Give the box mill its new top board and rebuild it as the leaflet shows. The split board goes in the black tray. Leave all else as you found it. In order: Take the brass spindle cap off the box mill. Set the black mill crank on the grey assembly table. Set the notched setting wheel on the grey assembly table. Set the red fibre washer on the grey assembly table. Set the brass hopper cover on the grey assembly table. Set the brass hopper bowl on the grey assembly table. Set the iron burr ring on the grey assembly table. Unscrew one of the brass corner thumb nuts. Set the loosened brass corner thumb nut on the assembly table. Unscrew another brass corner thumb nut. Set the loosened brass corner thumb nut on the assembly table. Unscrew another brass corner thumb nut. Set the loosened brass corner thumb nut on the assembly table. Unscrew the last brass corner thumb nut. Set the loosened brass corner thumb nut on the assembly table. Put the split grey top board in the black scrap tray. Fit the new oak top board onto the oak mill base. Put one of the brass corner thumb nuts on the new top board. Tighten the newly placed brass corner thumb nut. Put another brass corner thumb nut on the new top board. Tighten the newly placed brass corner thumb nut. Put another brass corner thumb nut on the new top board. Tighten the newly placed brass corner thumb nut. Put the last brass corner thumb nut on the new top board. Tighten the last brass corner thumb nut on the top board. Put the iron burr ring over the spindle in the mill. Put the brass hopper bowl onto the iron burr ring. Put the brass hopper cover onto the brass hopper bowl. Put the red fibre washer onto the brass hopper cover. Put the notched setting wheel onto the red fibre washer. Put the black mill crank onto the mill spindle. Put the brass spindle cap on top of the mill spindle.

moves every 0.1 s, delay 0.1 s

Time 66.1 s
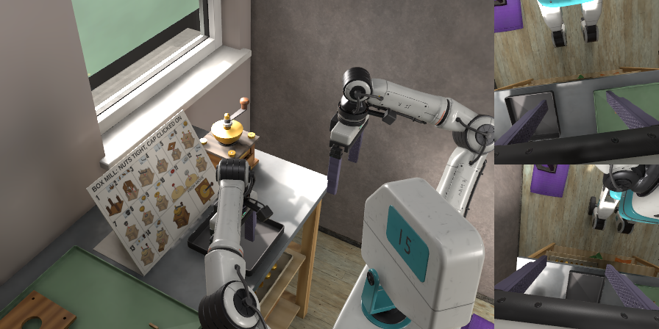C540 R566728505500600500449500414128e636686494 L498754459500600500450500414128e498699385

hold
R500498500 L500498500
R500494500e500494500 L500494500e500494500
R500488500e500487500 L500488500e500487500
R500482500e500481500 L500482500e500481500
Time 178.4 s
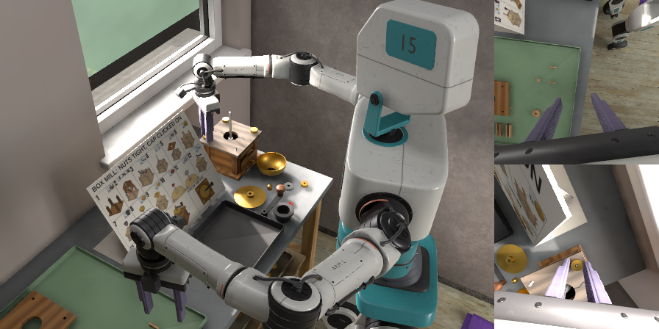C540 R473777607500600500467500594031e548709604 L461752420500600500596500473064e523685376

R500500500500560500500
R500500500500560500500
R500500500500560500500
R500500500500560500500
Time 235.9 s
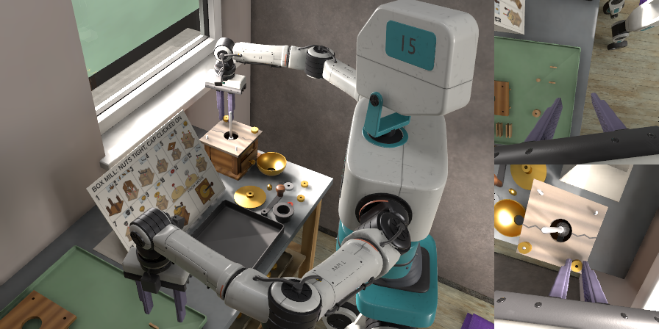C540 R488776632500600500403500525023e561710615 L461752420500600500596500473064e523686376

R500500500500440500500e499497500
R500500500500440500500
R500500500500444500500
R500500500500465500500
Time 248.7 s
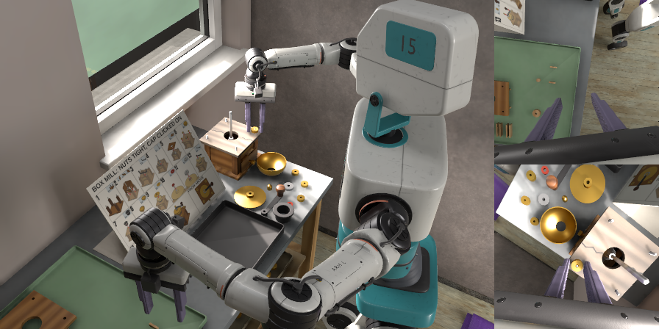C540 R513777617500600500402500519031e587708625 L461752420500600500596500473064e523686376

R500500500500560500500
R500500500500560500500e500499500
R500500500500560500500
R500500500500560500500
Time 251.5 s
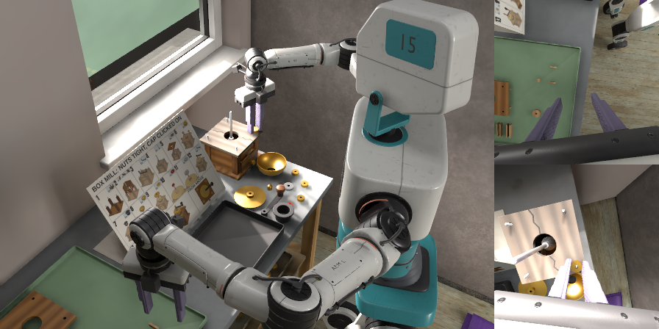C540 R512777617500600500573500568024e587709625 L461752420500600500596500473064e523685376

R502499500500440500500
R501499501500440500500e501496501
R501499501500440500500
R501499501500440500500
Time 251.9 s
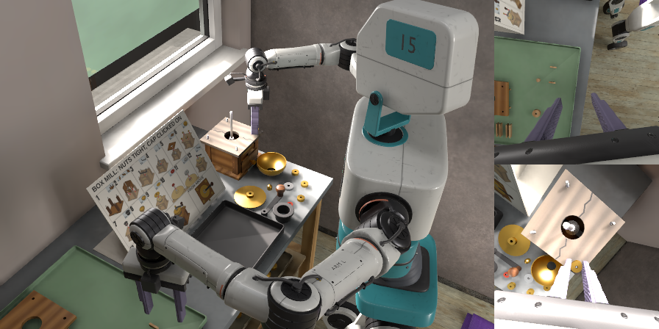C540 R513777616500600500492500600024e587708625 L461752420500600500596500473064e523686376

R501499501500440500500
R501499501500440500500
R500499501500440500500
R500499500500440500500
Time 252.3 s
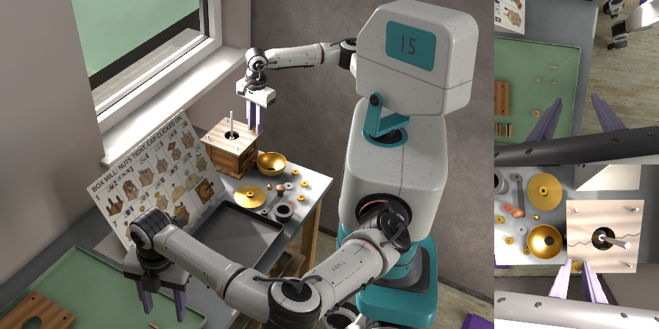C540 R513777617500600500417500556024e587709625 L461752420500600500596500473064e523686376

R500499500500440500500e500497500
R499499500500440501500
R499499500500440501500
R499499500500440501500
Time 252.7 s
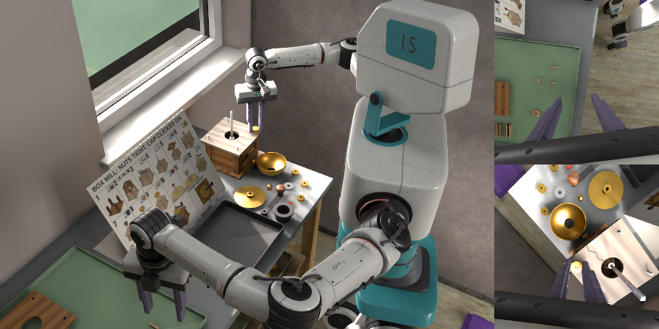C540 R513777617501600500405500470024e587708625 L461752420500600500596500473064e523685376

R498499500500440501500
R498499500500444501510
R498499499500464501507
hold
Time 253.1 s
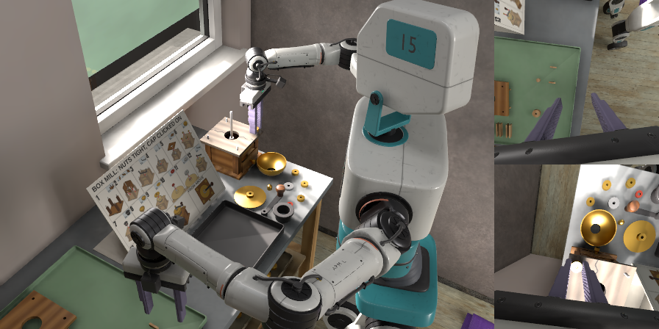C540 R513777617501600500462500408024e587709625 L461752420500600500596500473064e523685376

hold
hold
R500500499500500500500
hold
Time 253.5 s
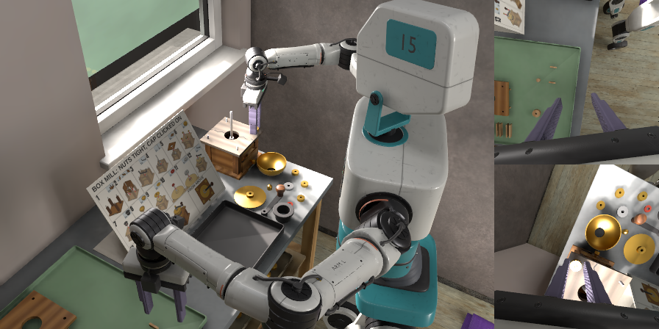C540 R513776617500600500473500404030e587709625 L461752420500600500596500473064e523685376

hold
R500501500500525500500e499498500
R500501500500550500500
R500500500500559500500
R500500500500560500500
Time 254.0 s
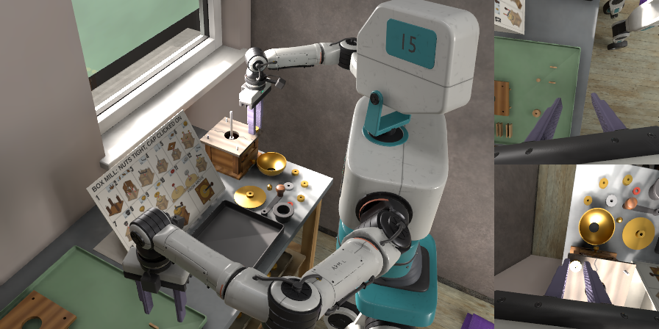C540 R513776617500600500441500420031e587708625 L461752420500600500596500473064e523685376

R500500500500560500500
R500500500500560500500e501496501
R500500500500560500500
R500499500500560500500
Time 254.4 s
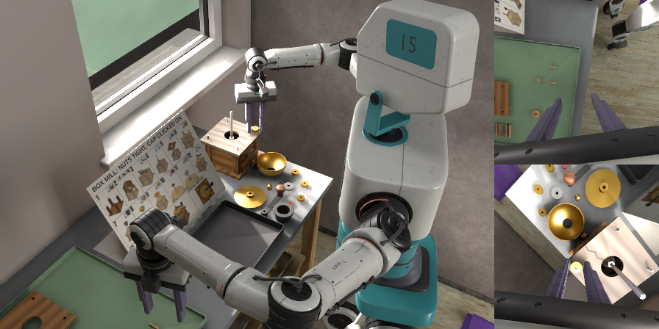C540 R513777617500600500400500496031e587708625 L461752420500600500596500473064e523686376

R500500500500560500500
R500501500500560501500
R500501500500560501500
R501500500500560500500
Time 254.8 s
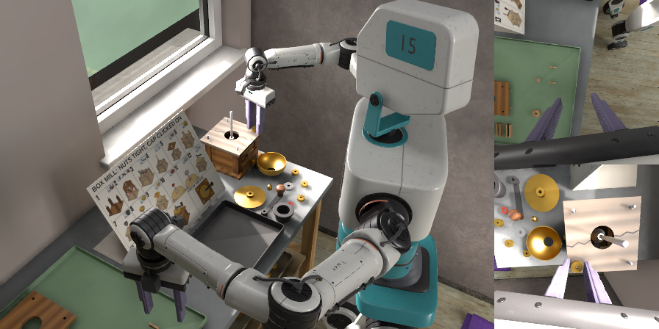C540 R513777617500600500435500576031e587708625 L461752420500600500596500473064e523686376

R500500500499560500500
R500500500500560500500e500499500
R500500500500560500500
R500500500500560500500
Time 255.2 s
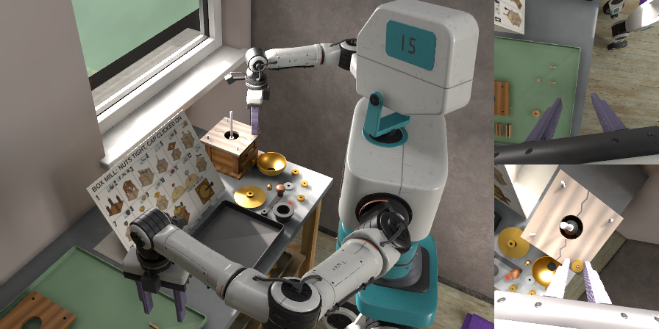C540 R513777617500600500519500598031e587709625 L461752420500600500596500473064e523686376

R500501500500560500500
R500500500500560500500e499499500
R500500500500560500500
R500499500500560500500
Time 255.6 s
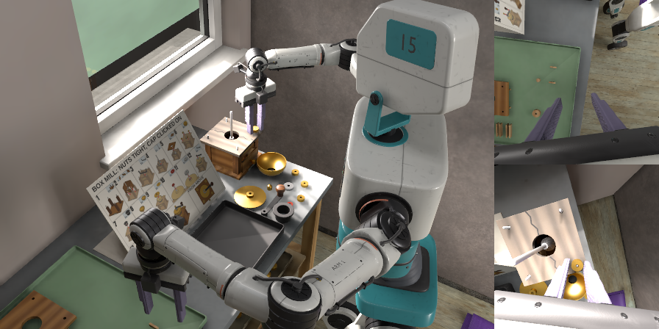C540 R513777617500600500583500556031e587709625 L461752420500600500596500473064e523685376

R500500500500560500500
R500500500500560500500e499499500
R500500500500560500500
R500500500500556500469
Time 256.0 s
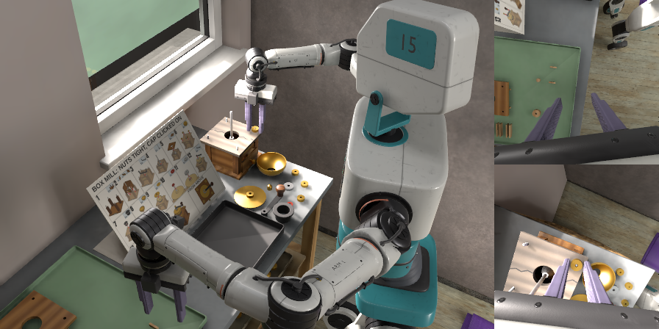C540 R513777617500600500591500460031e587709625 L461752420500600500596500473064e523685376

R500500500500535500500
R500500500500513500500
hold
hold
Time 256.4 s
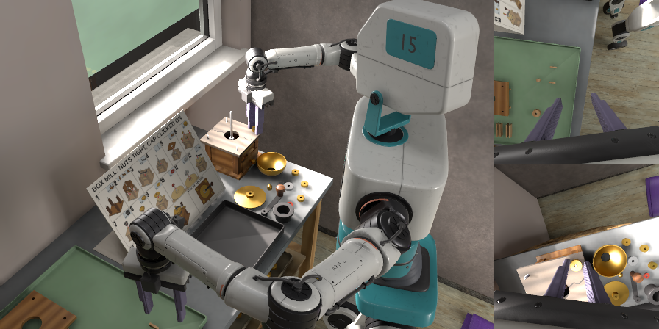C540 R513777617500600500558500418031e588709625 L461752420500600500596500473064e523685376

hold
hold
hold
R500500500499475500500
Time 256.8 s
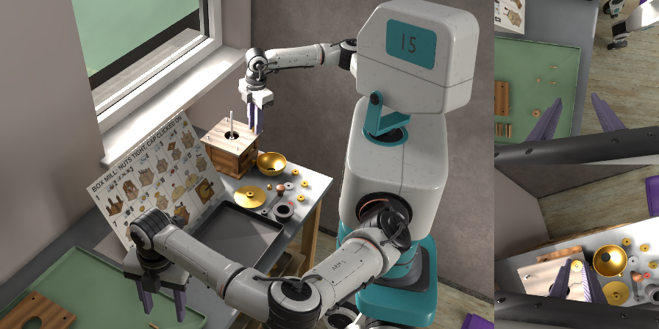C540 R513777617500600500558500418023e588709625 L461752420500600500596500473064e523685376

R500500500500450500500
R500500500500441500500e498498500
R500500500500440500500
R500500500500440500500
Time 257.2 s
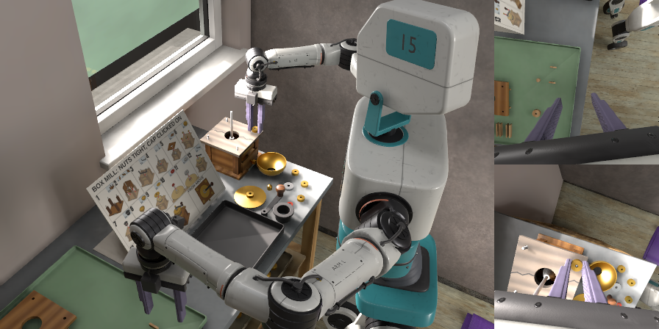C540 R513777617500600500597500474023e588709625 L462752420500600500596500473064e523685376

R499500500500440500500
R499500500500440500500
R499500500500440500500e499498500
R499500500500440500500
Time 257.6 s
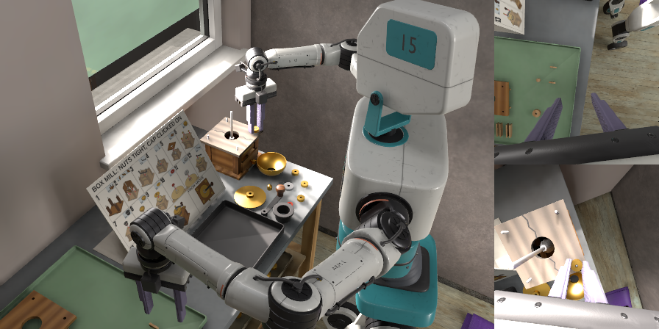C540 R513777617500600500580500559023e588709625 L462752420500600500596500473064e523685376

R499500500500440501500
R498500500500440501500
R498500500500439501500
R498500499500439501500e499498500
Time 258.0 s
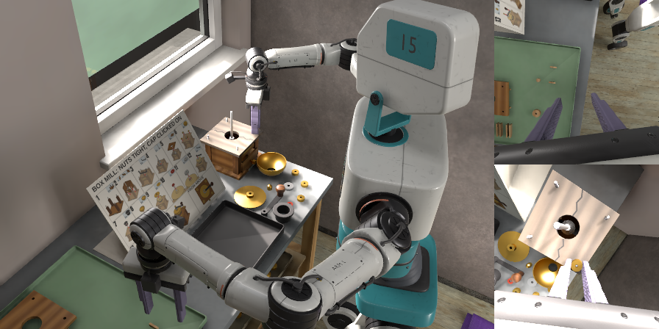C540 R513776617500600500504500600023e588709625 L462752420500600500596500473064e523685376

R498500499500440501500
R498500499500440501500
R498500499500440501500
R498500499500440500500
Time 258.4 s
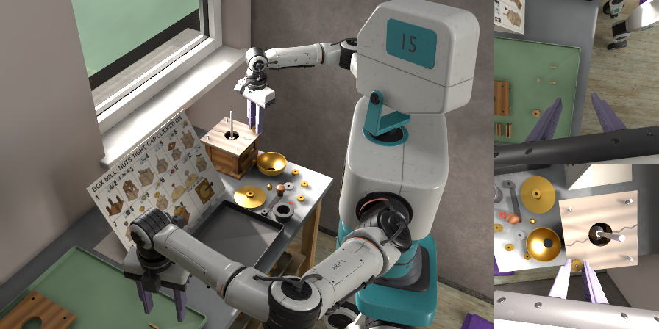C540 R513776617500600500424500565023e588709625 L462752420500600500596500473064e523685376

R499500498500440500500e499498500
R499500498500440500500
R499500498499439500500
R499500498499439500500
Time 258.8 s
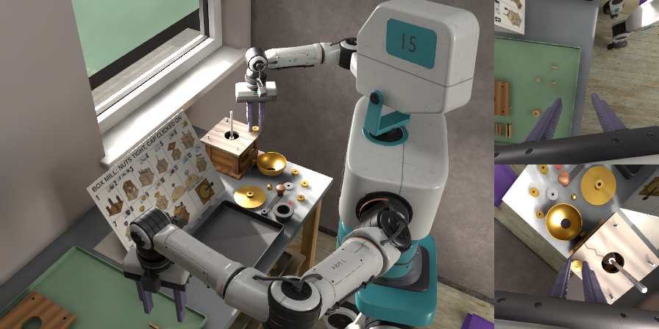C540 R513776617500600500402500481023e587708625 L461752420500600500596500473064e523685376

R499500498500440500500
R500500499500440500500
R500500499499444500510e500496501
R500500499500465500508
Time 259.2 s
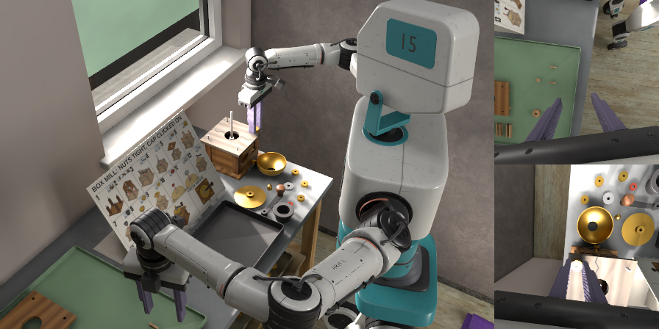C540 R513776617500600500444500417023e587709625 L461752420500600500596500473064e523685376

R500500499500487500500
hold
hold
hold
hold
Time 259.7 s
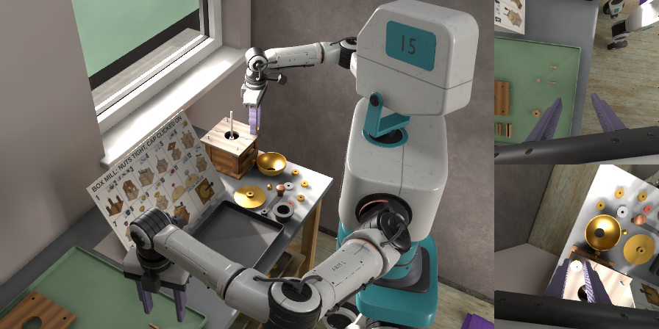C540 R513776617500600500473500404031e587708625 L461752420500600500596500473064e523686376

hold
R500500500500525500500
R500500500500550500500
R500500500500559500500
R500500500500560500500
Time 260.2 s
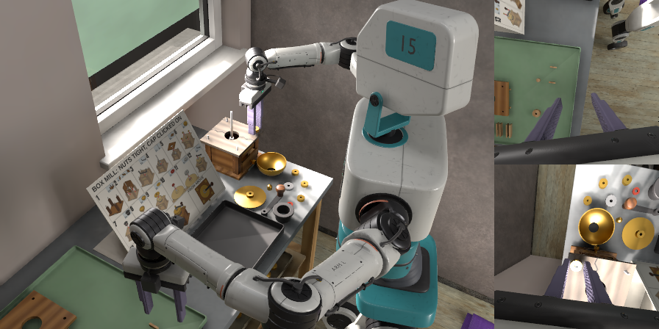C540 R513776617500600500440500420031e587708625 L461752420500600500596500473064e523686376

R500500500500560500500
R500500500500560500500
R500500500500560500500
R500500500500560500500e499497500
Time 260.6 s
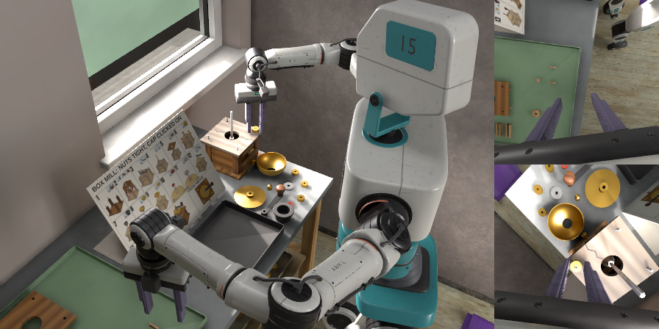C540 R513776617500600500400500496031e587709625 L461752420500600500596500473064e523686376

R500500500500560500500
R500500500500560500500
R500500500500560500500
R500500500500560501500
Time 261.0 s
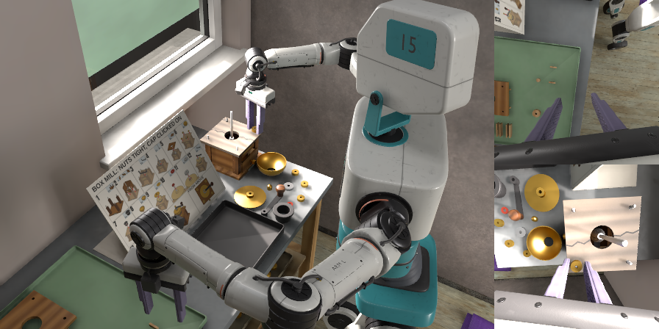C540 R513776617501600500435500576031e587708625 L461752420500600500596500473064e523685376

R500500500500560501500
R500500500500560500500
R500500500500560500500e498498500
R500500500500560500500
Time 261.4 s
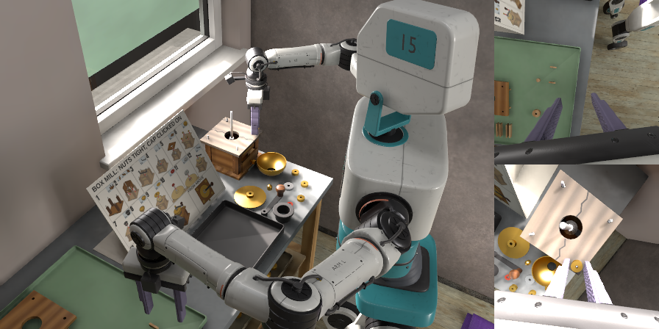C540 R513776617500600500519500598031e587709625 L462752420500600500596500473064e523685376

R500499500500560500500
R500500500499560500500
R500501500500560500500
R500500500500560500500e499499500
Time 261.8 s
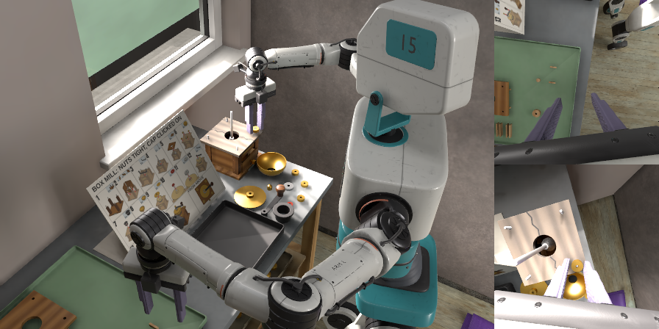C540 R513776617500600500589500546031e587709625 L461752420500600500596500473064e523686376

R500500500500560500500
R500500500500560500500
R500500500500560500500
R500500500500556500469e499498500
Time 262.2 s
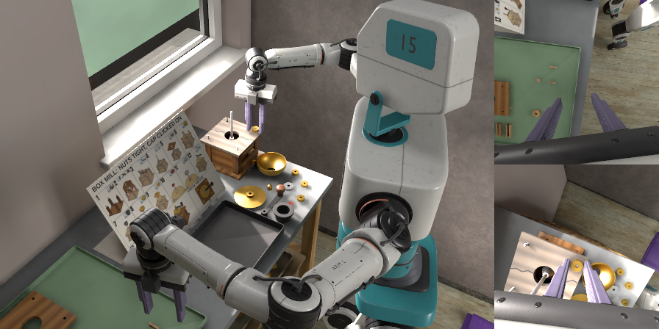C540 R513776617500600500591500459031e588709625 L461752420500600500596500473064e523685376

R500500500500535500500
R500500500500513500500
hold
hold
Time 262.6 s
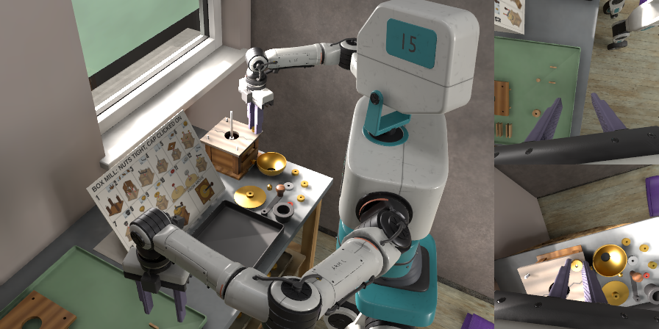C540 R513776617500600500557500418023e588708625 L461752420500600500596500473064e523685376

hold
R500500500500475500500
R500500500500450500500
R500500500500440500500
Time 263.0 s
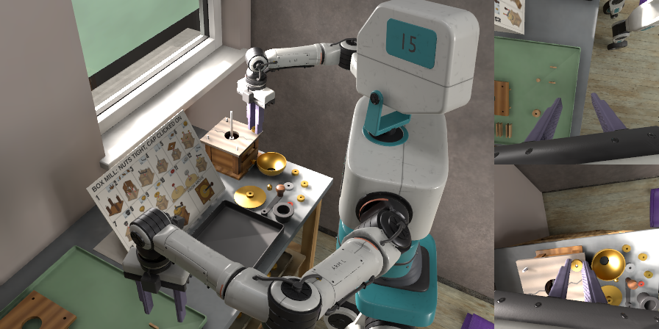C540 R513776617500600500576500435023e588709625 L461752420500600500596500473064e523685376

R500500500500440500500
R500500501500440500500
R499500501500440500500e498498500
R499500501500440500500
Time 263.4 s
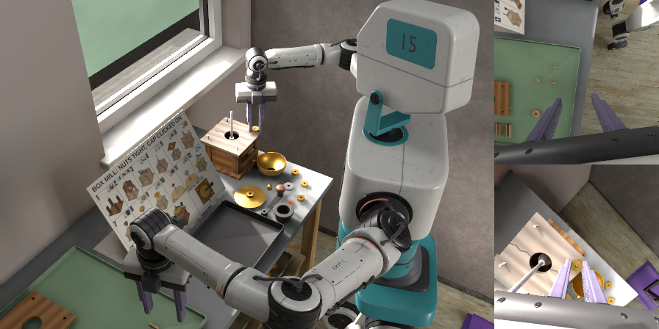C540 R513776617500600500598500519023e588709625 L462752419500600500596500473064e523685376

R499500500500440500500
R499500500500440500500
R499500500500440500500
R499500499500440501500e499498500
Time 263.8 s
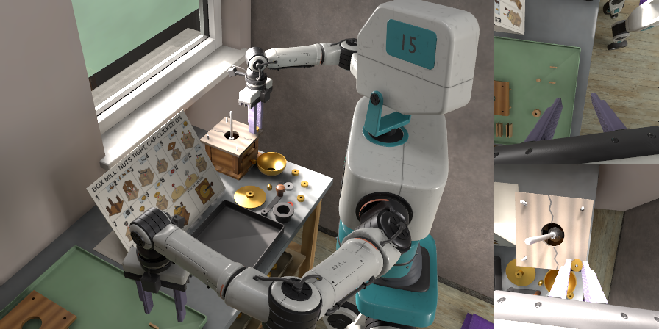C540 R513776617501600500547500588023e587709625 L461752420500600500596500473064e523685376

R499500499500440501500
R498500499500439501500
R498500499500439501500
R498500498500440501500
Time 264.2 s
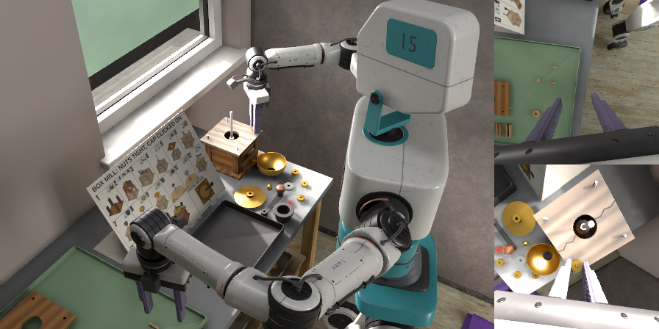C540 R513776617500600500459500591023e588709625 L461752420500600500596500473064e523685376

R499500498500440500500e499498500
R499500498500439500500
R499500498500440501500
R499500498499440501500
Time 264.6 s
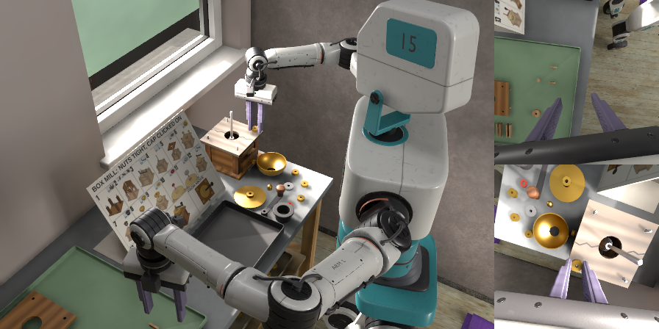C540 R513776617500600500403500525023e587708625 L461752420500600500596500473064e523685376

R499500498500440500500
R499500498500439500500
R500500498499439500500e500496501
R500499498499440500500
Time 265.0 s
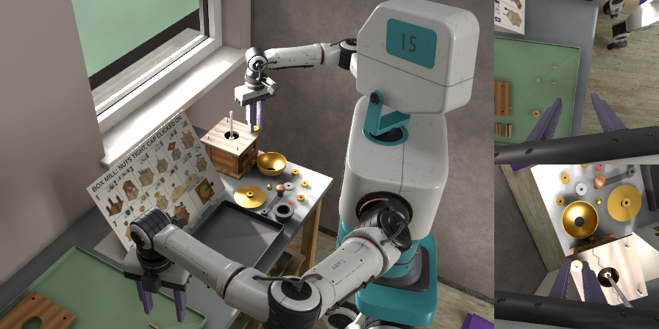C540 R513776617500600500420500440023e587709625 L461752420500600500596500473064e523685376

R500499499500444500510
R500500499500465500508
R500500499500487500500
hold
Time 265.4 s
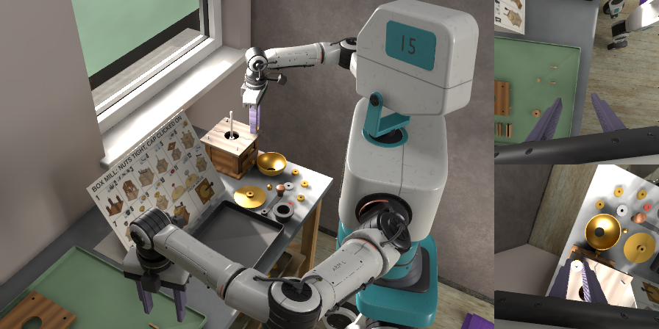C540 R513776617500600500472500404023e587708625 L461752420500600500596500473064e523686376

hold
hold
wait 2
R500500501500525500500
R500500501500550500500
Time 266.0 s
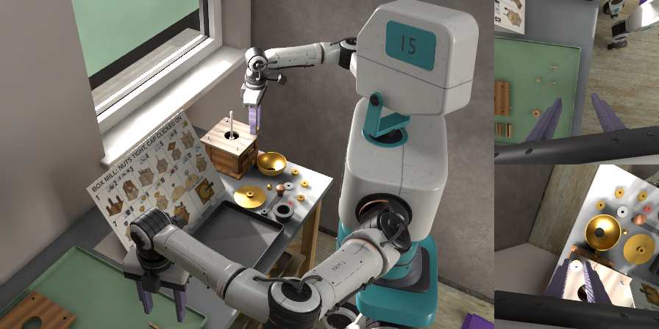C540 R513776617500600500473500404031e587708625 L461752420500600500596500473064e523686376

R500500500499560500500
R501500499499560500500
R501500500500560500500
R500500500500560500500e499498500
